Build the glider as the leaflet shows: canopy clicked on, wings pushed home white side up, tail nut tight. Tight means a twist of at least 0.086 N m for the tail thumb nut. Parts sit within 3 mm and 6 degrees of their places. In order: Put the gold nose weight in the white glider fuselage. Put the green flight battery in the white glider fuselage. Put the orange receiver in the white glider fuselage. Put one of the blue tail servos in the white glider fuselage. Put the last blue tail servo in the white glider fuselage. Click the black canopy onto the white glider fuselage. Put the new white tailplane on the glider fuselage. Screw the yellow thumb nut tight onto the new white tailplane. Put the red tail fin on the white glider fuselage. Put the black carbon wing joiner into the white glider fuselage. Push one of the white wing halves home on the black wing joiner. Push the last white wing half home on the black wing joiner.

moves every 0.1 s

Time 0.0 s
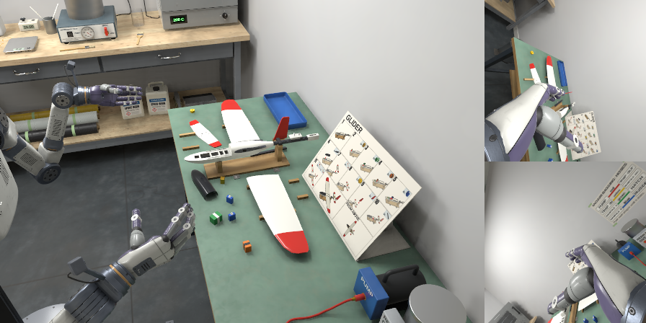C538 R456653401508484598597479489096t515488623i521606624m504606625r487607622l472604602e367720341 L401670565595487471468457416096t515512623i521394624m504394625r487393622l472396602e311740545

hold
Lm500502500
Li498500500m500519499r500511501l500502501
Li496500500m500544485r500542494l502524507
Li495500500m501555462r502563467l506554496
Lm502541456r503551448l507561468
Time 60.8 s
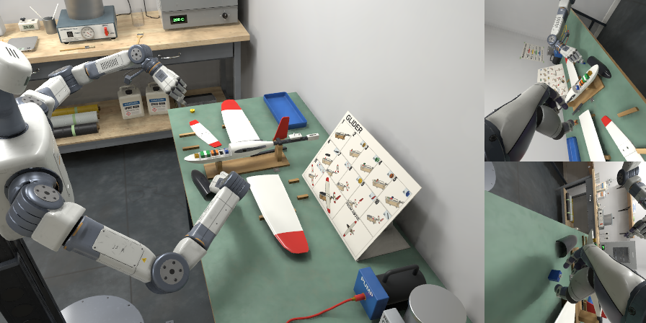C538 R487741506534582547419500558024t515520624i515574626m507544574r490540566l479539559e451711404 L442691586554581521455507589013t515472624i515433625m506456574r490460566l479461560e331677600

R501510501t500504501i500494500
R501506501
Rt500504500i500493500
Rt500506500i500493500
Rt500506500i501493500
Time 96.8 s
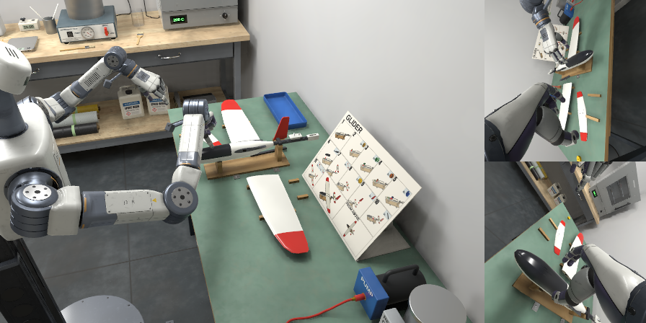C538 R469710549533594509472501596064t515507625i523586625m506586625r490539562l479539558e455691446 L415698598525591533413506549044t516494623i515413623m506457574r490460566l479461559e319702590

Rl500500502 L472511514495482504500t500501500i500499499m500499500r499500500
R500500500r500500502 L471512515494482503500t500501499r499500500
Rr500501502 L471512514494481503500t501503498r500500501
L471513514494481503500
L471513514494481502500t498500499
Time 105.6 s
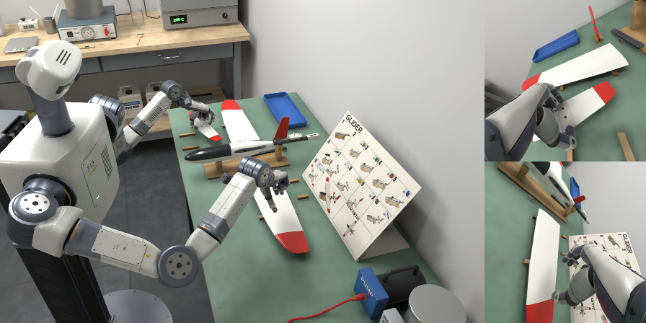C538 R526721480533594490524501597064t515507625i523586625m506586625r490540566l479539560e460697398 L457740614508599488416500446034t515486610i516420612m506455566r490458559l478459554e376734565

Lt500487497i502513496m500500498l500499498
hold
Lt501486497i502515496r500499499
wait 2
L505494497t501485497m500500499r500500499l500500499
L512488493
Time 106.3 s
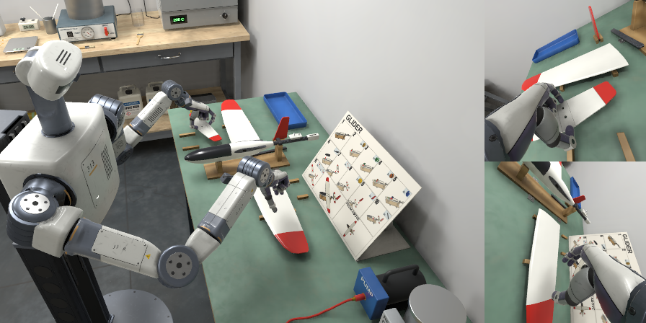C538 R526721480533594491524501597064t515507625i523586625m506586625r490540566l479539560e460697398 L457740614508599488416500446034t515486610i516420612m506455564r490457557l478459552e377734565

L523480488500501500500
L533474482500502500500
L540472479500502500500
L542474478499502500500
L544475478499503499500
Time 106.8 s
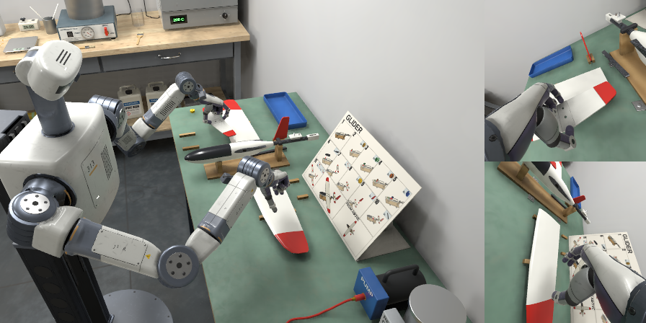C538 R526721480533594490524501597064t515507625i523586625m506586625r490540566l479539560e460697398 L475727605508599488414500448034t515486610i516420612m506455563r490457556l478459551e390729574

L545477478499504499500
L546480478499504499500
L547482477500505499500
L547484477500505499500
L548485477499505499500
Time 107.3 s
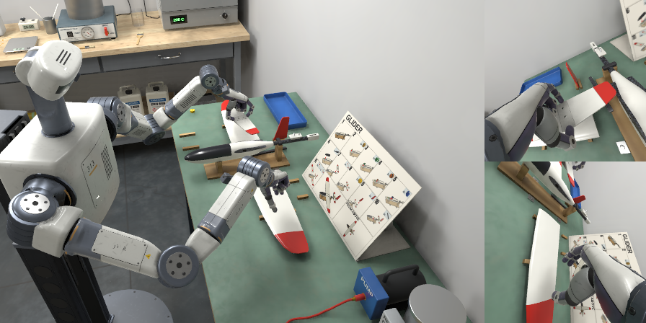C538 R526721480533594490524501597064t515507625i523586625m506586625r490540566l479539560e460697398 L500717593507599487411500455034t515486610i516420612m506455563r490457556l478459551e410720581

L549487478499505499500
L549488477499505499500e543485494
L549490477499505498500
L550493476499506498500
L551495476499506498500
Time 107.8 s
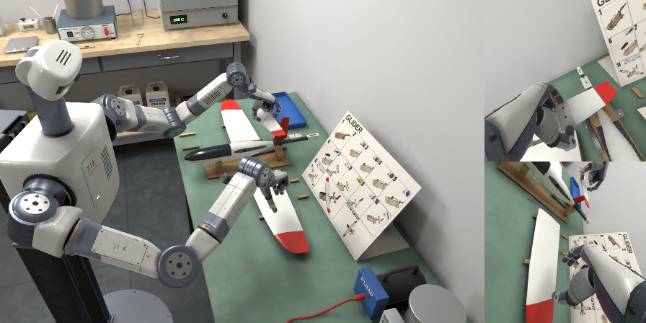C538 R526721480533594490524501597064t515507625i523586625m506586625r490540566l479539560e460697398 L526711581507599484407501464034t515486610i516420612m506455563r490457556l478459551e432711578

L551498477499506499500
L549503477499506499500
L545508479499505498500
L532512484500504498500
L518514491500503499500
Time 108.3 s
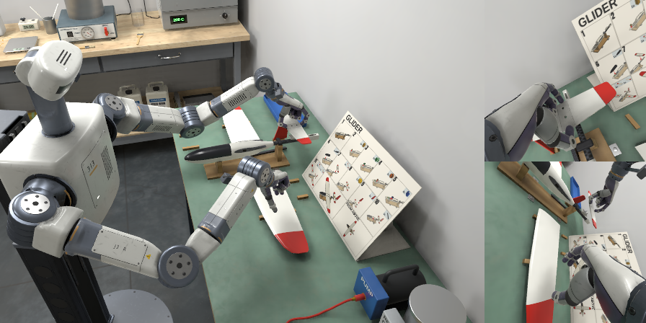C538 R526721480533594490524501597064t515507625i523586625m506586625r490540566l479539560e460697398 L549713570506598482404501473034t515486610i516420612m506455563r490457556l478459551e450704567

L507510496
L502504499
hold
hold
hold
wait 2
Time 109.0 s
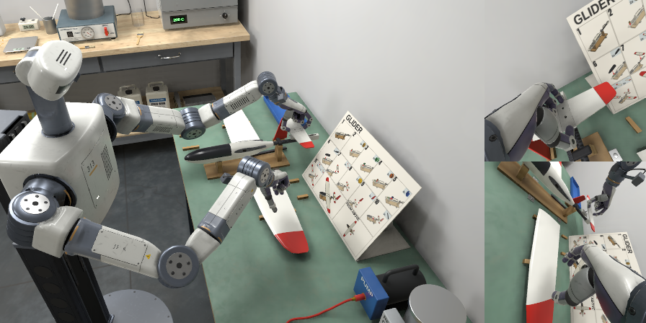C538 R526721480533594491524501597064t515507625i523586625m506586625r490540566l479539560e460697398 L551715570506598482403502474034t515486610i516420612m506455563r490457556l478459551e451705566

L500504502499500500500
L500508503499499500500
L500508502
L500505501
hold
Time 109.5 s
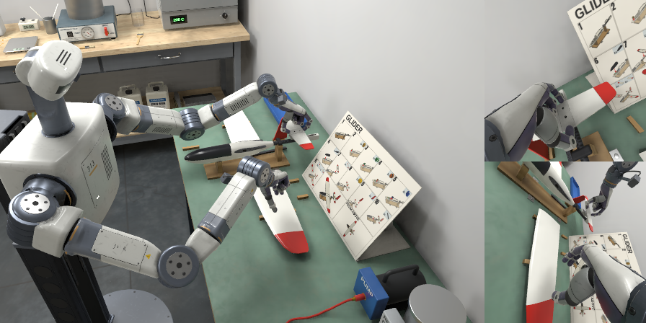C538 R526721480533594491524501597064t515507625i523586625m506586625r490540566l479539560e460697398 L551718570506598481404501473034t515486610i516420612m506455563r490457556l478459551e450706566

L500501501
L499501500
hold
hold
L500500499
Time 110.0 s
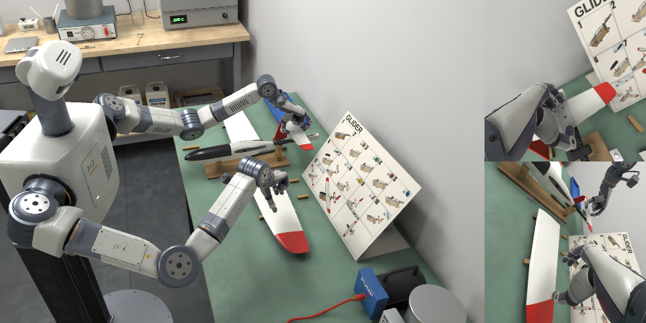C538 R526721480533594490524501597064t515507625i523586625m506586625r490540566l479539560e460697398 L551718570507598481404501473034t515486610i516420612m506455563r490457556l478459551e450706566

hold
L501501500
L501502500
L500503500
L499505500
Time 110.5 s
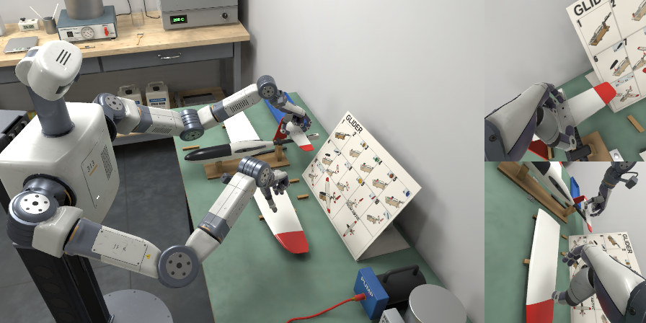C538 R526721480533594491524501597064t515507625i523586625m506586625r490540566l479539560e460697398 L551719570506598481404501473034t515486610i516420612m506455563r490457556l478459551e450706566

L500506500
L500506500
L500505500
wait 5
Lt501492499i501508498
Lt500501500i500501500
Lt500502504i500498504
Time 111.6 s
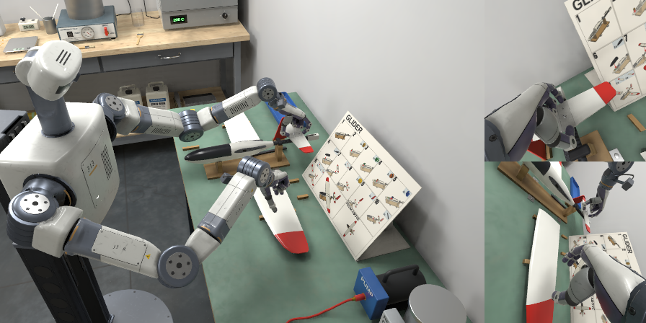C538 R526721480533594491524501597064t515507625i523586625m506586625r490540566l479539560e460697398 L551722570506598481404501473034t516487610i516420612m506455563r490457556l478459551e449707566

Lt499503506i500496507
Lt500507512i500491513m500501503r500501502l500500501
Lt497507511i500491511m500500506r500501504l501501504
Lt501505507i500495506m500501507l501501503
Lt502503503m500500506r500501506l501502505
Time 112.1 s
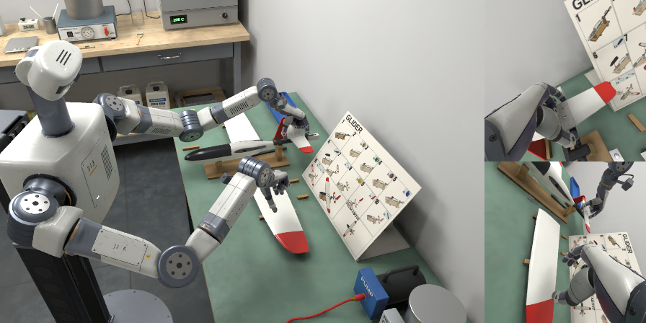C538 R526721480533594490524501597064t515507625i523586625m506586625r490540566l479539560e460697398 L551722570506598481404501473048t514496624i516408626m506456569r490459560l478460554e449707566

Lt501501500i499501499m500500505l500500503
Lt500501500r500501505l500500503
Lm500500502r500500502
Lr500500502l501500501
L500496501l501500501
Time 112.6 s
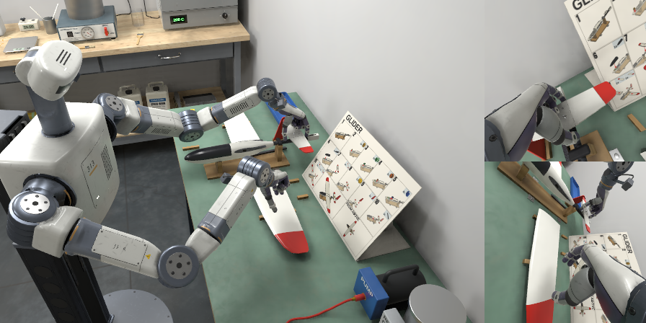C538 R526721480533594491524501597064t515507625i523586625m506586625r490540566l479539560e460697398 L551722570506598481404501473049t515497625i515410625m506456574r490460565l478460558e449707566

L500490501
L496481504l500501501
L490472508
L486474512
L486487511
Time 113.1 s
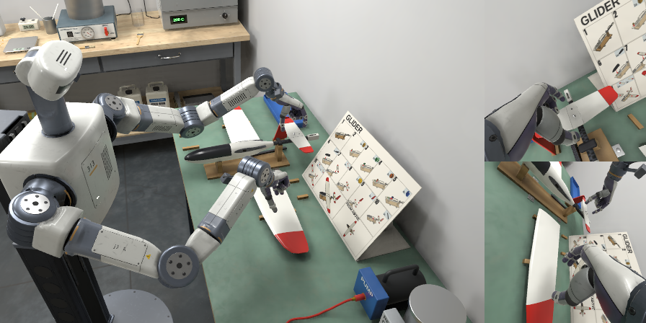C538 R526721480533594491524501597064t515507625i523586625m506586625r490540566l479539560e460697398 L549713573507598482404502473049t515497625i515410625m506456574r490460566l478461559e449704569

L491499507
L497502503
hold
L500500500
hold
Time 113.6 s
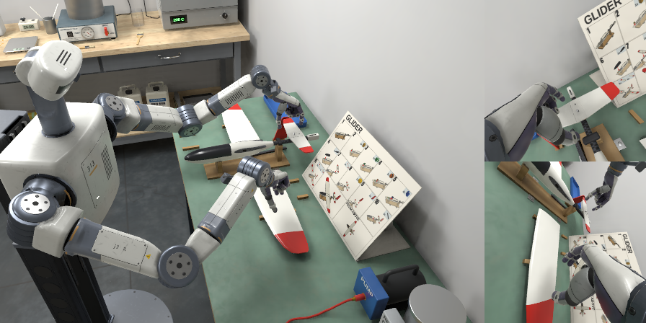C538 R526721480533594491524501597064t515507625i523586625m506586625r490540566l479539560e460697398 L545711575507598481404501473049t515497625i515410625m506456574r490460566l478461559e447705570

hold
hold
hold
L499501500
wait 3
Li501499500m500500501
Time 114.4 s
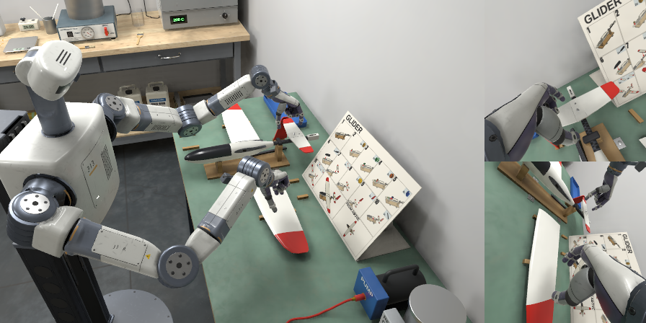C538 R526721480533594491524501597064t515507625i523586625m506586625r490540566l479539560e460697398 L545712575507598481404501473049t515497625i515409625m506456574r490460566l478461559e447705571

Lt500504500i502495501m499499512
Lt500509500i505490501m499487534
Lt500513499i506490500m499456547
Lt500511498i507491498m501443537
Lm501456516
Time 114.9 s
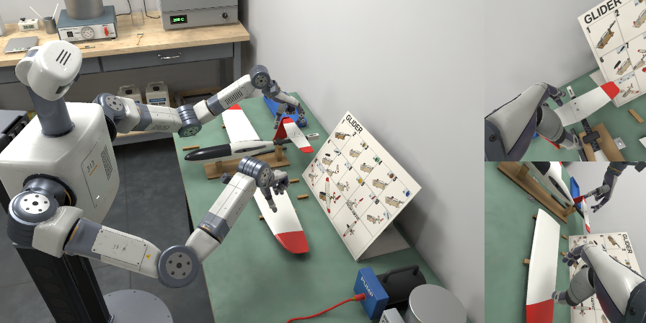C538 R526721480533594491524501597064t515507625i523586625m506586625r490540566l479539560e460697398 L545712575506598481404501473091t515510623i523398625m505409626r490460566l478461559e447705571

Lt500503499m501475502
hold
hold
hold
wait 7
L494497505500498500500t500484502i500508500m500510500
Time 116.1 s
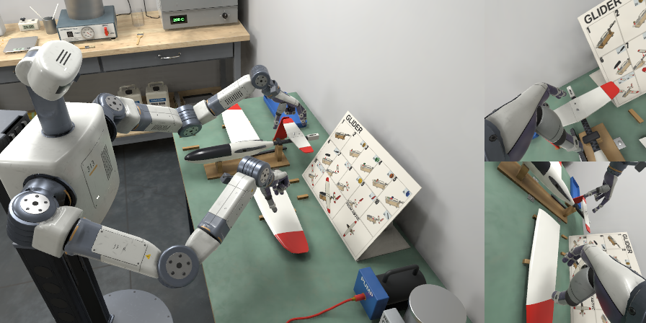C538 R526721480533594491524501597064t515507625i523586625m506586625r490540566l479539560e460697398 L545712575507598481404501473096t515512623i524398626m506394626r490460566l478461559e447705571

L486496512500494501500t500482502i500510500m500511500
L473497522501489501500m500511500
L463500529502484501500t500489500i500509499m500511500
L457503534502482501500t500488500i500510500m500512500
L457504535502482501500t500488500i500511500m500512500
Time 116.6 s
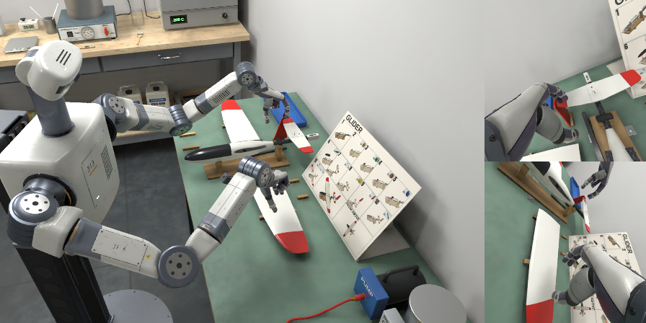C538 R526721480533594491524501597064t515507625i523586625m506586625r490540566l479539560e460697398 L530711587509598485412501453062t515490625i524414625m506412626r490460566l478461559e435709578

L457505535502481502500t500490500i500512500m500512500
L456507535502481502500t500501500i500501500m500501500
L456508535501481502500t500496499i500502500m500503499r500500499l501500499
L456508535501481503500t500498500i500504500m500505500r500501500l501500500
L457508535501482503500t500496499i500504499m500504499r500500499
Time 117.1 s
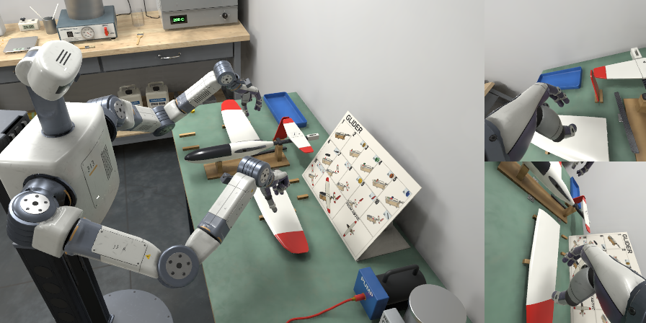C538 R526721480533594491524501597064t515507625i523586625m506586625r490540566l479539560e460697398 L507714606511599491433501426043t515481624i524423626m506422625r490460566l479461559e417713584

L457509535502482503500t500492499i500506499m500506499r500500497l500499498
L457510535501481503500t500499500i500501500m500501500r500499500l500500501
L457510535501481503500t500495499i500503500m500503500r500500499l500500499
L457511535501481503500t500504501i500500501m500500501r500500502l500500502
L457512535501481503500l500500501
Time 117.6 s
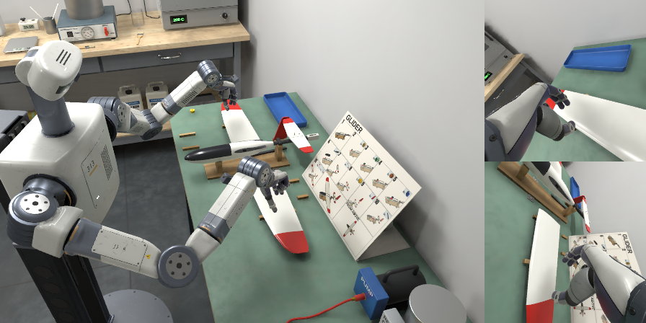C538 R526721480533594491524501597064t515507625i523586625m506586625r490540566l479539560e460697398 L484719625509600497462500407033t515476624i524428625m506427625r490460565l479461559e404718584

L458513535501481503500i500499500
L457513535501481503500
L458514534500482503500
L458515535500482503500
L458516535500482503500
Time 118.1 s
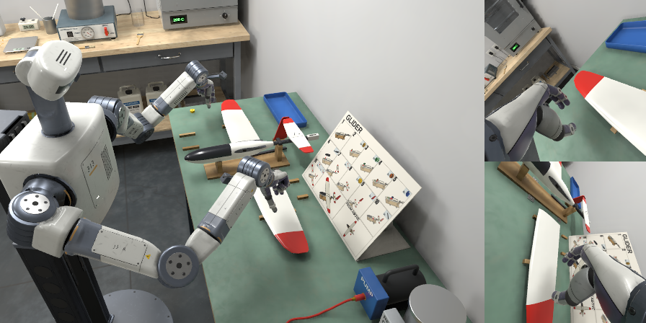C538 R526721480533594491524501597064t515507625i523586625m506586625r490540566l479539560e460697398 L461726643505600499495500400038t515480625i524427625m506426626r490460566l478461560e396721582

L459518534500482503500
L461521532500482503500e489499501
L464523529500484503500
L475521521500489502500
L486518512500494501500
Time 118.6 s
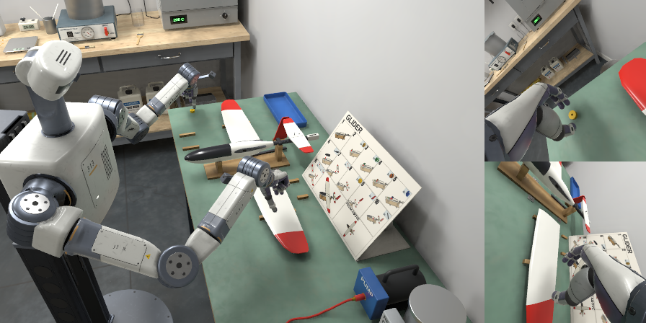C538 R526721480533594491524501597064t515507625i523586625m506586625r490540566l479539560e460697398 L441737659501600499524499403038t515480625i524427625m506426626r490460566l478461560e391721582

L495510504501497501500
L498503501
hold
hold
hold
hold
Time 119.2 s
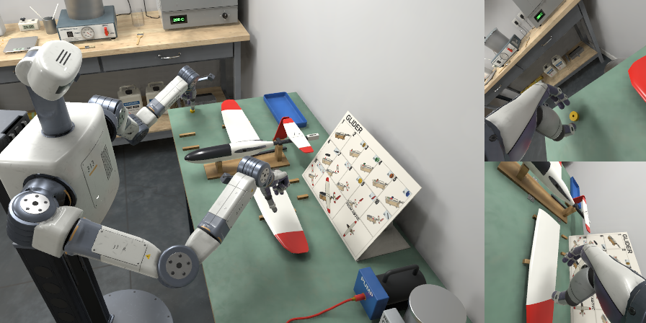C538 R526721480533594490524501597064t515507625i523586625m506586625r490540566l479539560e460697398 L440739660500600500526500404038t515480625i524427625m506426626r490460566l478461560e391721582

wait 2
L501504500
L502508500
L502512500
L501514500500499500500
L500513500
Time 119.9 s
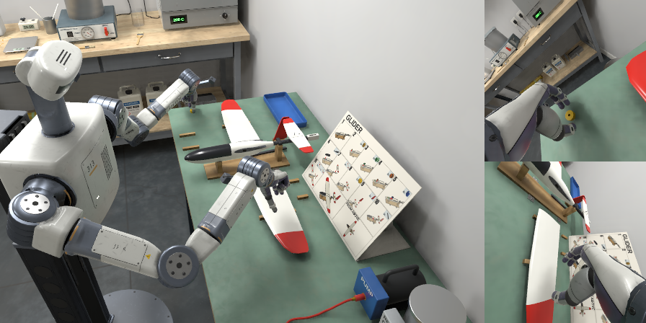C538 R526721480533594490524501597064t515507625i523586625m506586625r490540566l479539560e460697398 L441744660500600500527500404038t515480625i524427625m506426626r490460566l478461560e391723581

L500510500
L500505500
hold
hold
Lt500493500i500504500m500505500
hold
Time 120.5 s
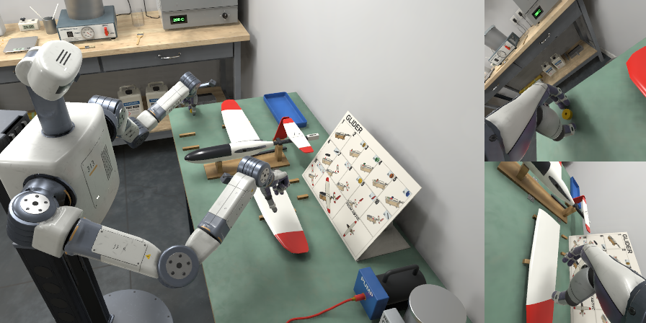C538 R526721480533594491524501597064t515507625i523586625m506586625r490540566l479539560e460697398 L441746660500600500527500404038t515480625i524427625m506427626r490460566l478461560e391723580

Li500505500m500506500
Lt500494500i500505500m500506500
Lt500495500m500506500
Lt500495500i500505500m500506500
Lt500495499i500505500m500506499
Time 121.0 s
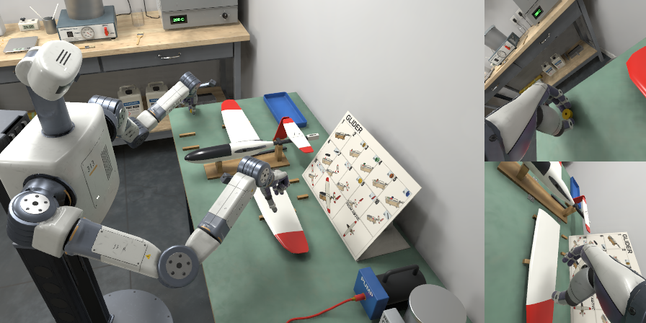C538 R526721480533594491524501597064t515507625i523586625m506586625r490540566l479539560e460697398 L441746660500600500527500404019t516470625i524435625m506436626r490460566l478461560e391723580

Lt499499499i500505500m500501499
Li500505500
Lt500496499i500501500m500502499
Lt501490498i499502499m500506499r500500498l500500499
Lt502487497i499503498m500507498r500500497l501500497
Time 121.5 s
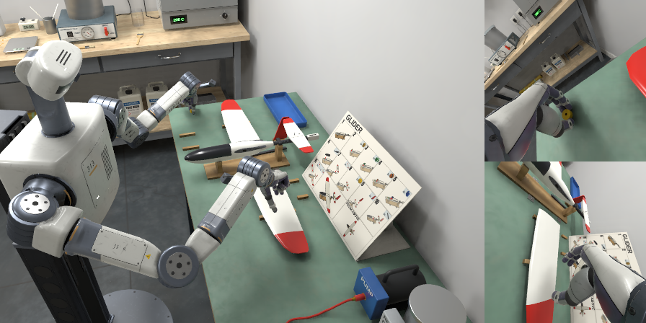C538 R526721480533594491524501597064t515507625i523586625m506586625r490540566l479539560e460697398 L441746660500600500527500404016t515469624i524439626m506437626r490460566l478461560e391723580

L500496500
L500490500r500500497l501499497
L500484500r500500497l501499497
L500482500
L500486500r500500497l500500498
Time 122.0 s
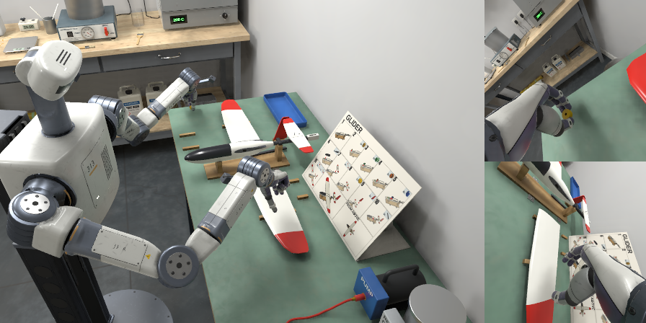C538 R526721480533594491524501597064t515507625i523586625m506586625r490540566l479539560e460697398 L441740660500600500527500404015t516468624i523439625m506438626r490460561l479460555e392722581

hold
Lr500499497l500500498
hold
hold
Lr500499498l500499499
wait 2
Lr499499499l500499499e492494505
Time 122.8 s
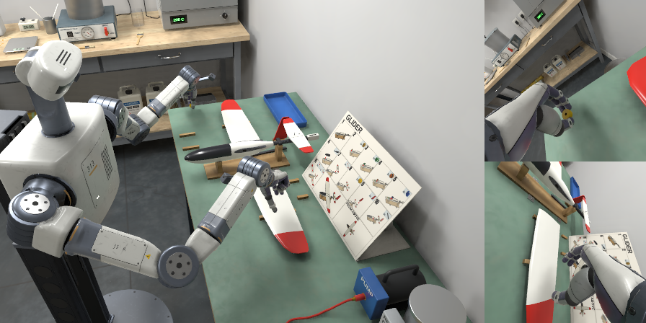C538 R526721480533594491524501597064t515507625i523586625m506586625r490540566l479539560e460697398 L441739660500600500527500404015t516468624i523439625m506438626r490458556l478459552e392721582

L500499500e483487511
Le479482514
Le479479514
Le480477514
Le481476513
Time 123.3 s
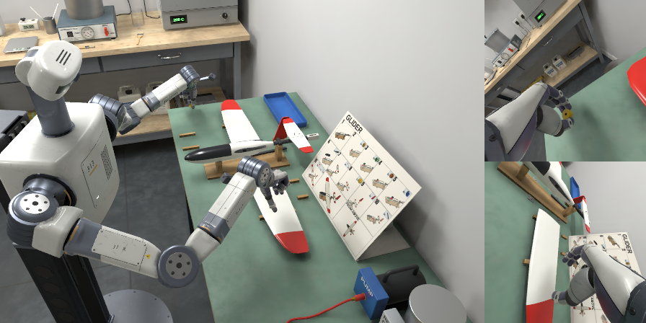C538 R526721480533594491524501597064t515507625i523586625m506586625r490540566l479539560e460697398 L441739660500600500527500404015t516468624i523439625m506438626r490458556l478458551e382712588

Le484475513
Le485473512
Le487472512
Le489472511
L500500500e491472510
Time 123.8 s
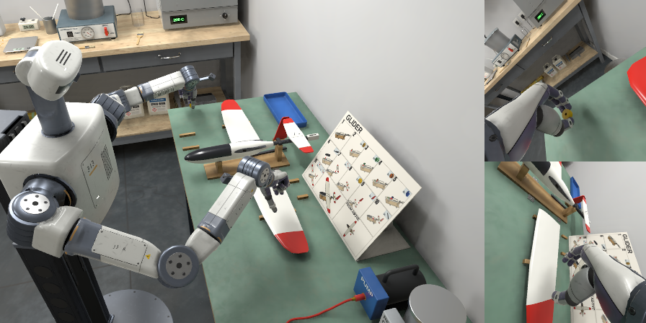C538 R526721480533594491524501597064t515507625i523586625m506586625r490540566l479539560e460697398 L440739660500600500527500404015t516468624i523439625m506438626r490458556l478458551e375698595

Le494475508
hold
hold
hold
L505497495
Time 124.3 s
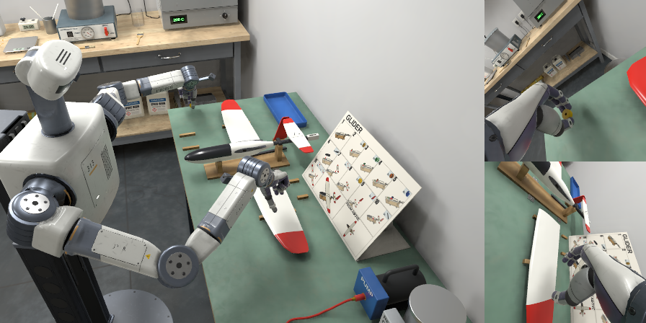C538 R526721480533594491524501597064t515507625i523586625m506586625r490540566l479539560e460697398 L441739660500600500527500404015t516468624i523439625m506438626r490458556l478458551e373691597

L511493487e506508499
L521488477
L528484468
L534482463m500508497r500499500e518489507
L534483462e521482509
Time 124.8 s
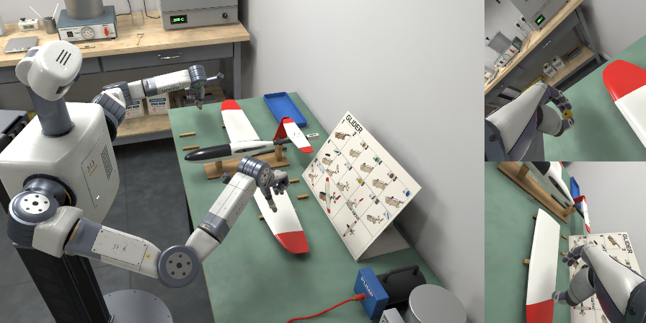C538 R526721480533594490524501597064t515507625i523586625m506586625r490540566l479539560e460697398 L450733649500600501527501404015t516468624i523439625m506438626r490458556l478458551e379691598

L536483461499501500500t501487496i500504499e526478510
L533486464t501486496i499505499m499509496
L521491477t501485496
hold
Lt500488497m500508497
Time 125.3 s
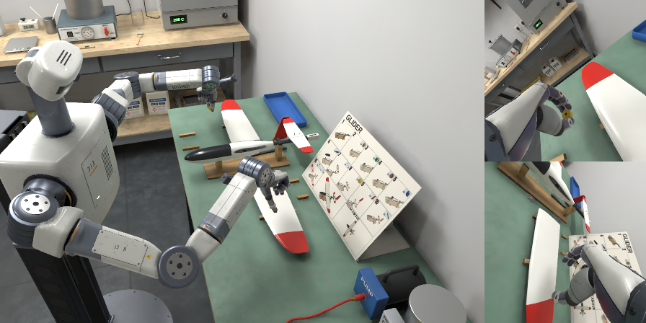C538 R526721480533594490524501597064t515507625i523586625m506586625r490540566l479539560e460697398 L465726633500600500526500404014t516468625i523439625m506438626r490457556l478458551e389683602

Lt500490497i500503499m500507497
hold
L501500500e502508498
Le503518495
Le504524493
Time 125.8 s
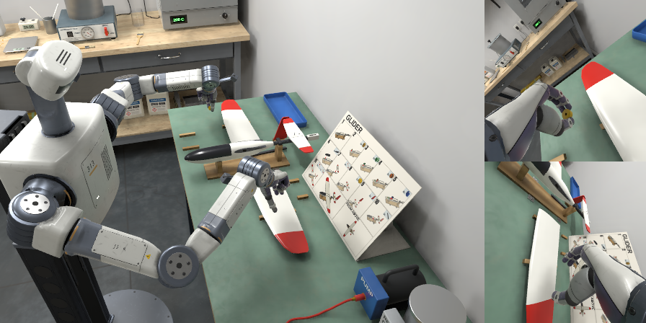C538 R526721480533594491524501597064t515507625i523586625m506586625r490540566l479539560e460696398 L465726633500600500526500404015t516468625i524439625m506438626r490457556l478458551e389687601

Le505525492
Le507526491
Le508526490
Le509527488
Le511526487
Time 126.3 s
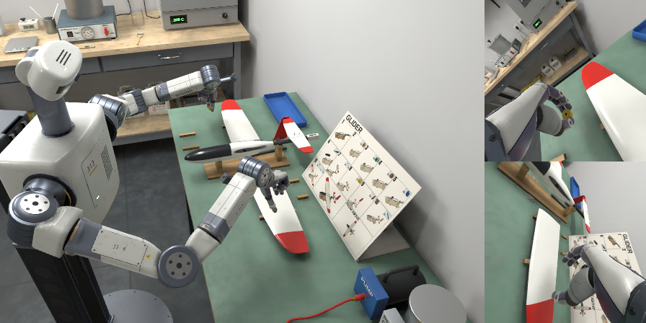C538 R526721480533594490524501597064t515507625i523586625m506586625r490540566l479539560e460697398 L465726633500600500526500404015t516468625i524439625m506438626r490457556l478458551e393701596

Le512526486
Le513525485
Le514523484
Le515522484
Le516521483
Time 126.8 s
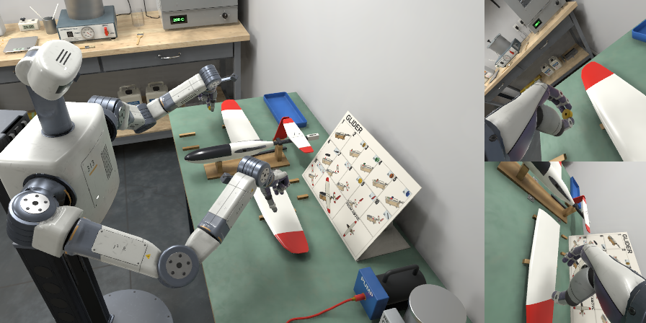C538 R526721480533594490524501597064t515507625i523586625m506586625r490540566l479539560e460697398 L465726633500600499526499404015t516468625i524439625m506438626r490457556l478458551e400714588

Le517520482
Le518518481
L500500500e519517481
Le520515481
Le521514480
